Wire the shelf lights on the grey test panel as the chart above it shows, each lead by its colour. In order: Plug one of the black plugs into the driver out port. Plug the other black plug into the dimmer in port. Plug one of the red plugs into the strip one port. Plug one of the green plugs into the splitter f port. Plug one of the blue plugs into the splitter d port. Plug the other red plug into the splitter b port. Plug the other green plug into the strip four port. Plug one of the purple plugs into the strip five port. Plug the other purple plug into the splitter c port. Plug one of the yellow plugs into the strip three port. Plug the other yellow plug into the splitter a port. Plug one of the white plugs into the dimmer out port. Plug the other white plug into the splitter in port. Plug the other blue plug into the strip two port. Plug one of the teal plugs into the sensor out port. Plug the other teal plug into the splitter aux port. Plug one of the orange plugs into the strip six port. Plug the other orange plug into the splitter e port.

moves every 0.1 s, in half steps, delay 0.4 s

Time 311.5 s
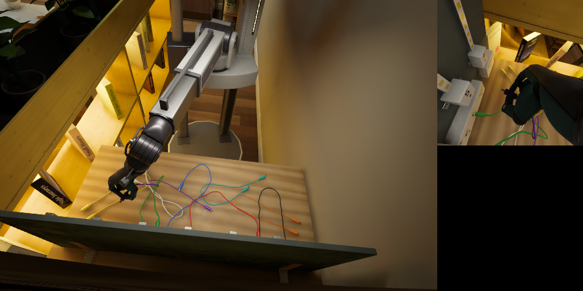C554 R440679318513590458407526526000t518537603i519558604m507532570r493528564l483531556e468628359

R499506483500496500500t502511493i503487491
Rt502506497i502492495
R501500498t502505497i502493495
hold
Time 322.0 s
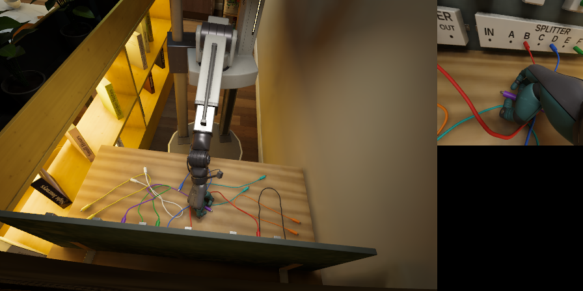C554 R510724327545588483453508412008t517528604i518567605m506536586r491531579l481532570e500670385

Rt500502500i500499501
Rt500505500i500496500
hold
Rt500504500i500496500
Ri501496500
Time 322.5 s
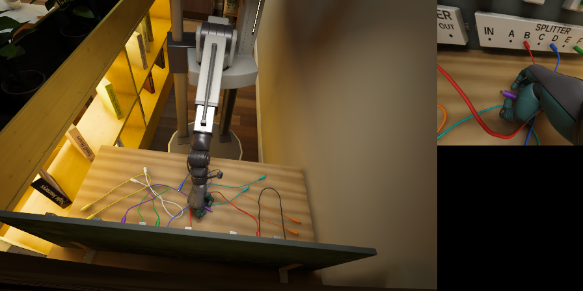C554 R510724327544588483453507412008t517529604i518566604m506536587r491531579l481532570e500671385

Rt500502500i501496500
Rt500503500i501496500
Rt499504500i500496500
Rt500503498i500497498l501500500
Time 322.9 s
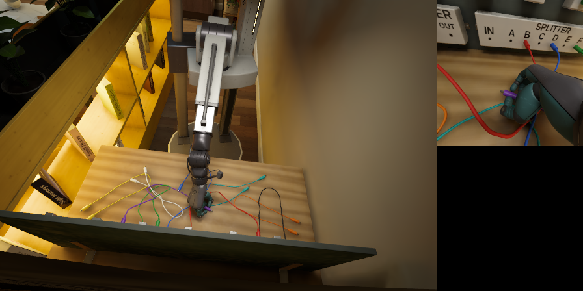C554 R510725327544588483453507412001t518533604i518562604m506536587r491531579l481532570e500671385

Rt500509495i501491495m500498497r501499496l501500497
Rt501516491i503486490m500498496l502499496
Rt501517491i503485490m500498496r500499496
R498500499m500498496r500499496l502499496
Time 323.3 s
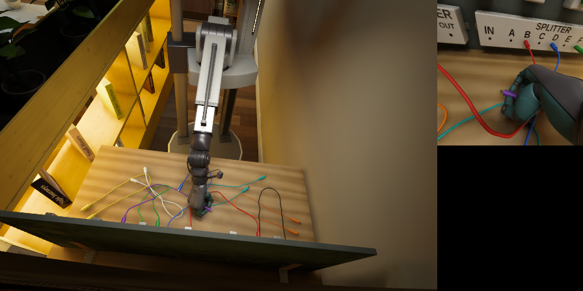C554 R510725328545588484453508412000t518534605i519558604m506537587r491531579l481532570e500671385

R498494499t502517490m500498496r500499496l501499496
R499484497t502518489i503486491m500499496r500499496
R497464497501504498500m500499496r500499496l501500496
R494446498503508499500i503486490m500499496r500499496l501500496
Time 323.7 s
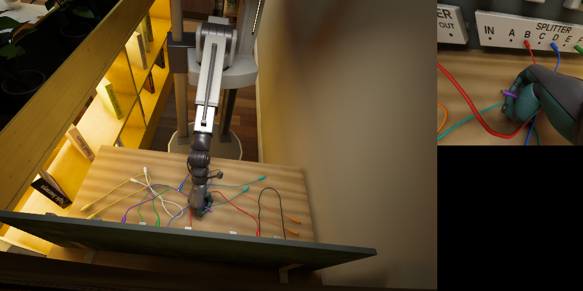C554 R510725328545588484453508412000t518535605i520556603m506535583r492530575l483531567e500671385

R490432499503514499500t503518488m500499496r500499496
R485422499503520499500m500499496r500499496l500500497
R481422500503526497500m500499496r500500496
R480426497503532497500
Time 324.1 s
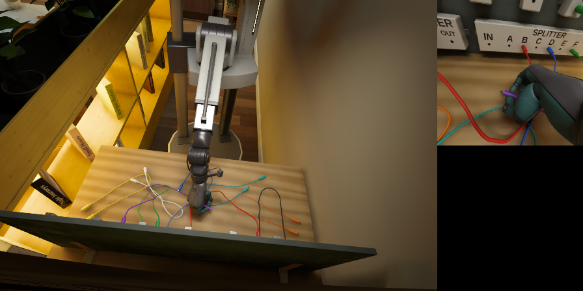C554 R510719327545588483451508413000t517536605i519556603m506533578r492529571l483531562e500668385

R476432496503536497500m500500497r500500497l500501499
R473438497504540495500
R471454499504544493500
R470474496504546493500m500501498r500501498
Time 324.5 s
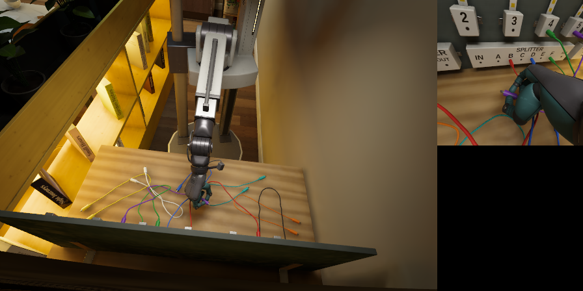C554 R506702327543588478437511423000t517536605i519556603m507532573r492528567l483531558e501653386

R468496494503548492500
R468516489503548492500
R467534478503546492500
R468546470501542492500
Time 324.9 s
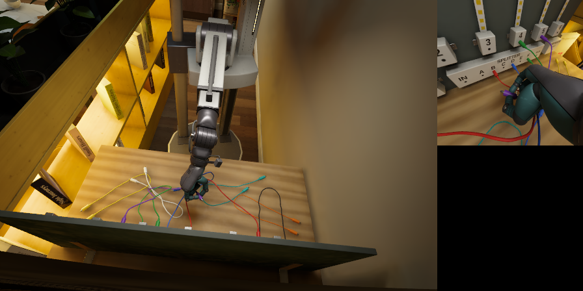C554 R500690327538587467417516447000t517536605i519556603m507532571r492528565l483531556e503642386

R469556460500538494500
R472560452499532496500
R476558447499526496500
R477552448499522496500
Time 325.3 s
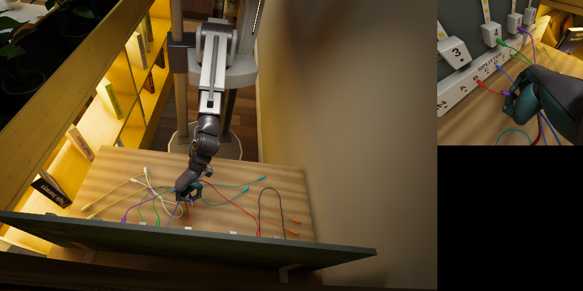C554 R492694323530585457405523479000t517536605i519556603m507533570r492529564l483531556e504643380

R483538450499514497500
R488522456500508500500
R493512470500504500500
R498506482
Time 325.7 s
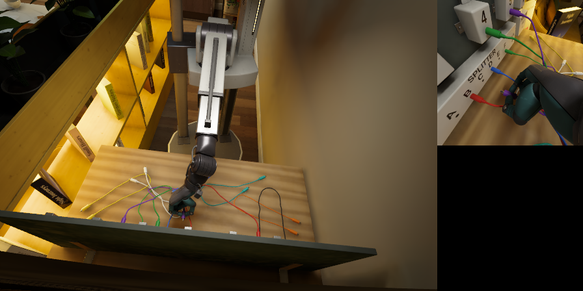C554 R486707313523584450404527501000t517536605i519556603m507533570r492529564l483531556e503653367

R499500491
hold
hold
hold
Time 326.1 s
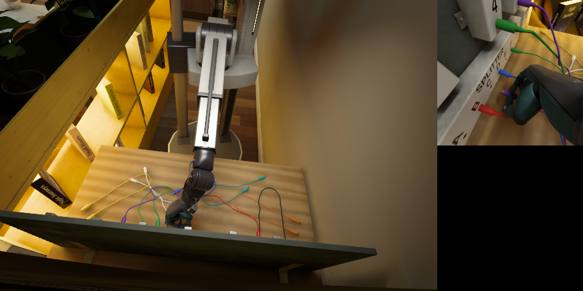C554 R484712305520583449404528507000t517536605i519556603m507533570r492529564l483531556e502659356

R499500491500502500500t503522484i504482486
R497498484t504523483i505481485
R498498482500502500500
R497500484500502500500
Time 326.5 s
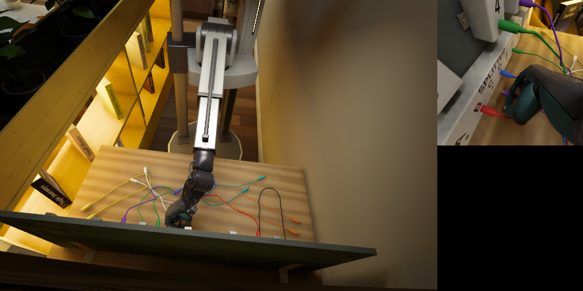C554 R484711304520583448404528506000t517536605i519556603m507533570r492529564l483531556e502659356

R499500485
R499500485
R499500485
R499502485
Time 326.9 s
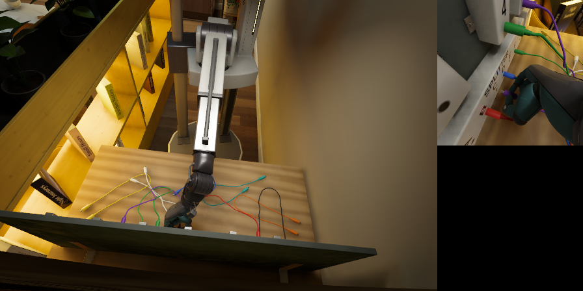C554 R483711301520583448404528508000t517536605i519556603m507533570r492529564l483531556e502659353

R498502487
hold
hold
hold
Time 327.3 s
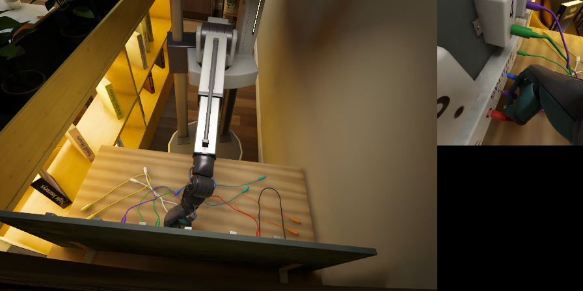C554 R483711299519583448404527509000t517536605i519556603m507533570r492529564l483531556e502658350

R500506487t505527478i506478480
R499506485t505528477i506477479
R499506483
R500508481
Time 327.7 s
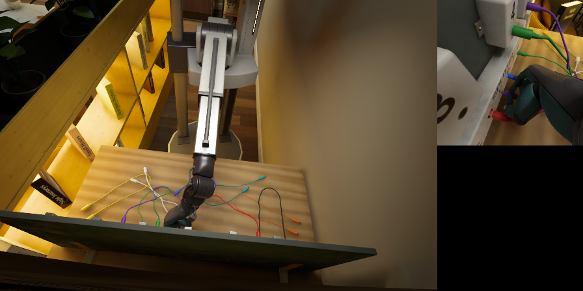C554 R483711298518583448404527509000t517536605i519556603m507533570r492529564l483531556e502658349

R500508481
R500508481
R500508481
R500508481
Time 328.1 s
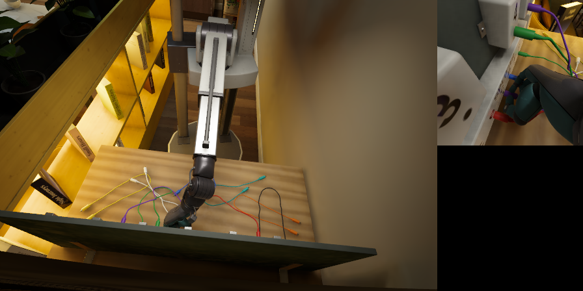C554 R483711298518584448404526509000t516537605i519556603m507533570r492529564l483531556e502659348

hold
hold
R501508490
R502508494
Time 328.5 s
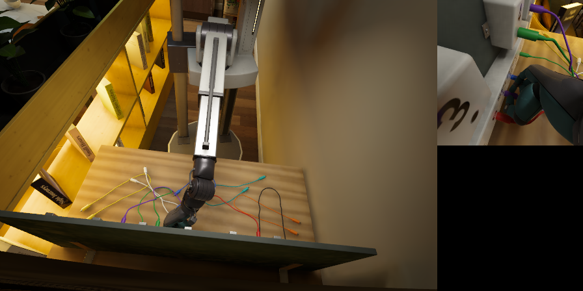C554 R483710296517584448404526510000t515537605i519556603m507533570r492529564l483531556e502659347

R501508498
R500506500
R500506500
hold
hold
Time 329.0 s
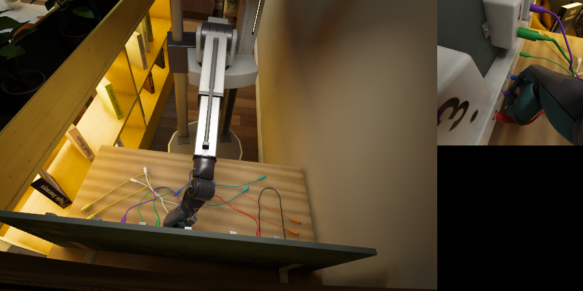C554 R483710296518584448404526509000t515537605i519556603m507533570r492529564l483531556e502659347

Rt503516489i503487490
Rt499500500i499500500r500500499
Rt500499500i500501500r500500499
Rr499500500
Rt500499499i500501500r499500500
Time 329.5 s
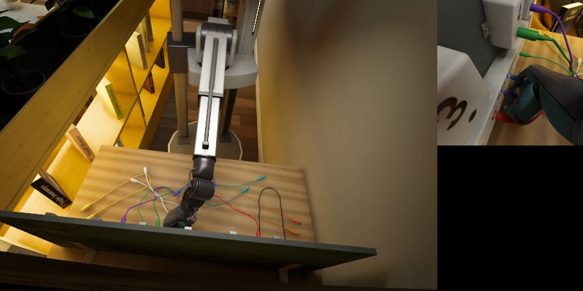C554 R483711297518584448404526509000t516537605i519556603m507533570r492529564l483531556e502658348

Rt500499499m500500501r500500501l500500501
Rt500495500i499506501m500500502r500500501
Rt500492499i498511502m500501507r500501505l500499505
Rt501492500i498513502r500501506l500499507
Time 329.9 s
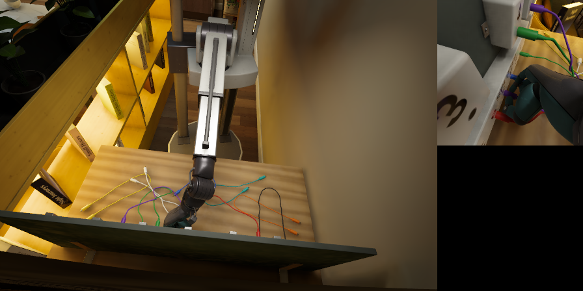C554 R483710297518584448404526508000t516535606i519558604m507533570r492529564l483531556e502658348

Rt501498498i497513502m500502511l500500506
Ri498511502m500502508r500501503l500500506
R494508500t501502499i498510502m500502505r499501503l500502507
R494506504i498509502m500501503r499501503
R494502513i498509502m500501503r499501503l500502505
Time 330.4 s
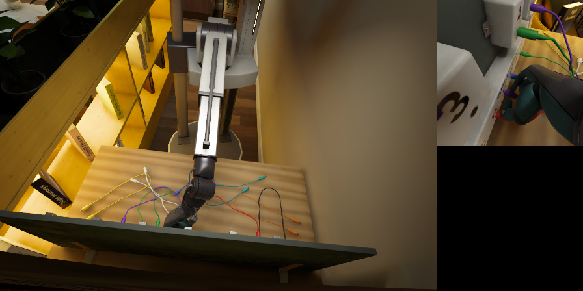C554 R484710297518583448404526508005t516527605i519562604m507533575r492530569l482531561e503658348

R494492530499502496500r500500502l500501502
R494480549501504498500m499501503r500500502l500501502
R492464567500510500500i500500501
R488454580499516504500i501494500r500500501l501500501
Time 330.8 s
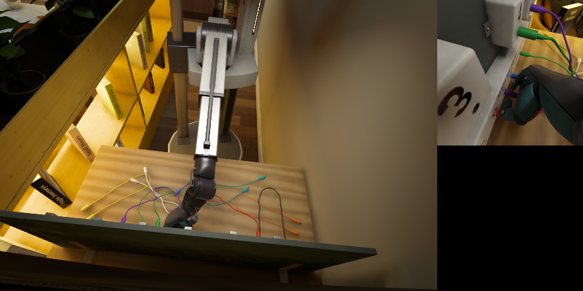C554 R484710297518584448404526508008t517528604i518567604m507535583r491531574l482531568e503658348

R477450587502520507500i501493499l501500501
R465446585504524508500i501494499
R449444576504524508500
R431446561503524509500
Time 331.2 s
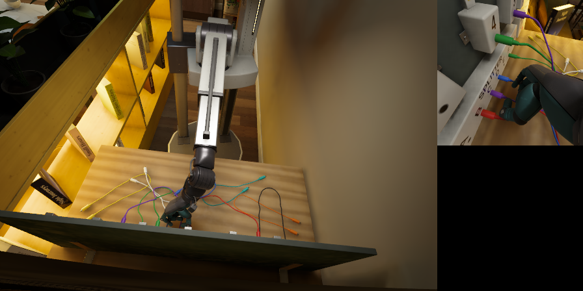C554 R482706307516584447404526512012t518528604i517574606m506536586r491531577l481532570e503654358

R416450543503524509500
R406454527506522508500
R400460515506518508500
R396466507506518508500
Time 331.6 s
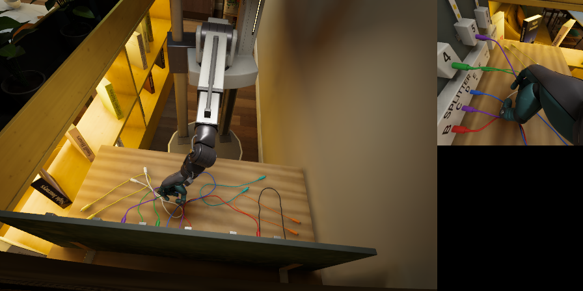C554 R475694326503585447406521528008t518528604i518568606m506536587r491532578l482532570e502644372

R394474502506518508500
R395484498506516508500
R396496496506514506500
R396508495504514506500
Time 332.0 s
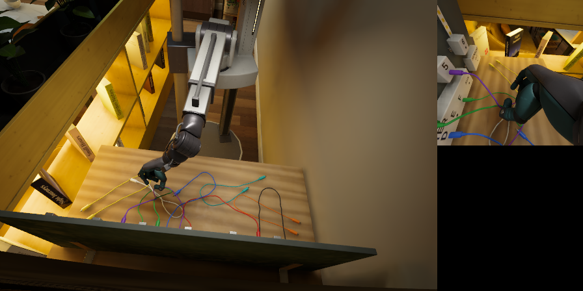C554 R454683333490586450411514543008t518529604i518567606m506536587r491532578l482532570e490637374

R399526493504514506500
R407544494504514506500
R416560493504512506500
R425568491504510506500
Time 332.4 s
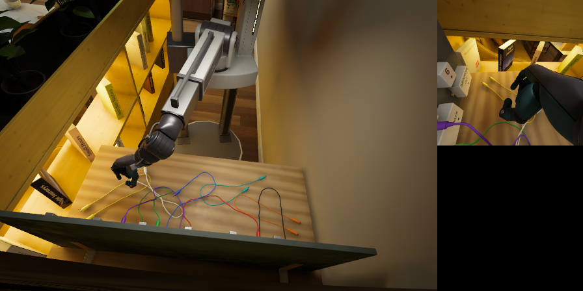C554 R431680334480587456416508554008t518528604i518567606m506536587r491532578l482532570e473634368

R435574493503508503500
R441576493503508503500
R453570490
R466560488502504501500
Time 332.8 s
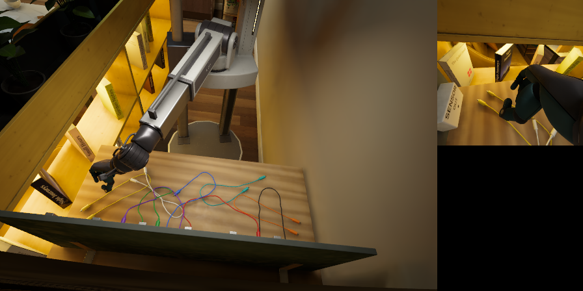C554 R410688333473588461422503562008t518529604i518567606m506536587r491532578l482532570e456643361

R480544491
R488526492
R495514496
R499506497
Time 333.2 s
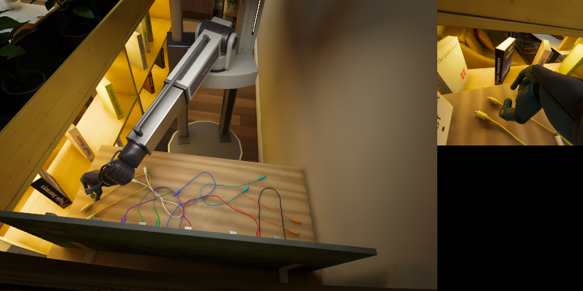C554 R396705331469588464425501566008t518528604i518567606m506536587r491532578l482532570e445657356

hold
hold
R494514492495506496500
R489528484489512490500
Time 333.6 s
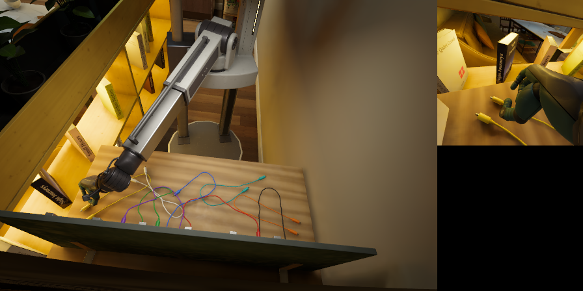C554 R393711330469588465426500567008t518528604i518567606m506536587r491532578l482532570e442663353

R486536480491510490500
R485538482494506494500
R489534484
R492528487
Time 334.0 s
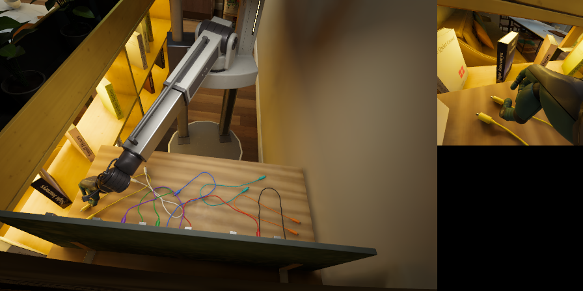C554 R392713329469588464427502568008t518528604i518567606m506536587r491532578l482532570e441664353

R496522492
R501516498
R503510499
hold
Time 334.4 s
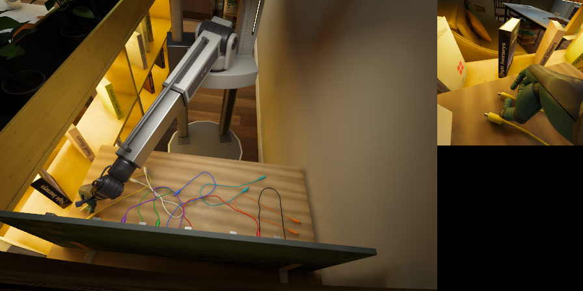C554 R389721325472588461431510572008t518528604i518567606m506536587r491532578l482532570e436670349

hold
hold
Rt500501500i500497500
Rt500502500i500496500
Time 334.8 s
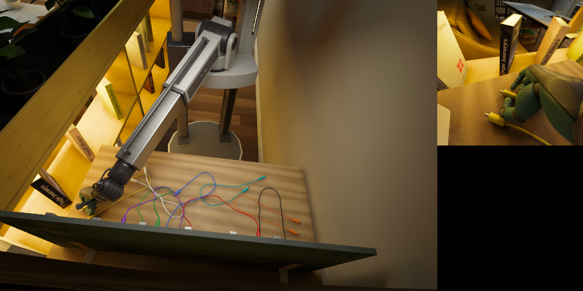C554 R389724325472588461431510572007t518529604i518567605m506536587r491532578l482532570e435673348

Rt500503500i500496500
Rt499503500i500496500
Rt500503500i501496500
Rt500503500i501496500
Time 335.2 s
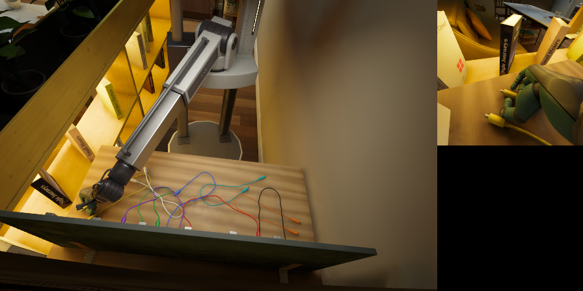C554 R389724325472588461431510572006t518529604i518565604m506536587r491532578l482532570e435673348

Rt500503499i500496499
Rt500503500i499500500
Rt500502498i500497498
Rt501508496i502491495m501499496r500499496l501499497
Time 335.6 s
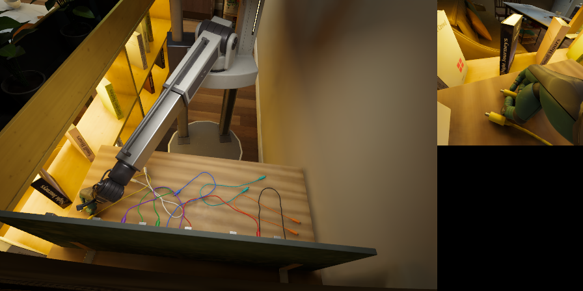C554 R389724325472588461431510572001t517532604i519561604m506536587r491532578l482532570e435673348

Rt502513492i503486491m501498496l502499496
R500500500t502514492i503486491m501498496r500499496
R500494500t502516490i503486490m500498496r500499496l502500496
R500486500i503486491m500498496r500499496l501499496
